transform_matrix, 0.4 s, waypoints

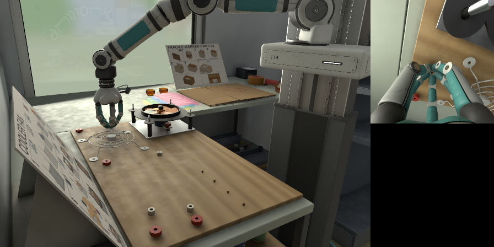R 515 -541 853, 0 0 -100, 76 65 0, 11, tips 0 -13 147, 12 -4 147, 8 11 147, -8 11 147, -13 -4 146. Base. Camera 1072 445 1243, -66 -67 -33, -71 70 1
matrix: -0.652 0.758 -0.002 0.515 0.758 0.652 0.001 -0.541 0.003 -0.001 -1.000 0.853; gripper: 0.011; thumb: 0.000 -0.013 0.147; index: 0.012 -0.004 0.147; middle: 0.008 0.011 0.147; ring: -0.008 0.011 0.147; little: -0.013 -0.004 0.146
base: 0.000 0.000 0.000

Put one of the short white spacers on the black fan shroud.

matrix: -0.652 0.758 -0.003 0.485 0.758 0.652 0.002 -0.535 0.003 -0.001 -1.000 0.909; gripper: 0.000; thumb: 0.000 -0.004 0.141; index: -0.001 0.001 0.139; middle: -0.001 -0.002 0.139; ring: 0.000 0.000 0.140; little: 0.000 0.000 0.139
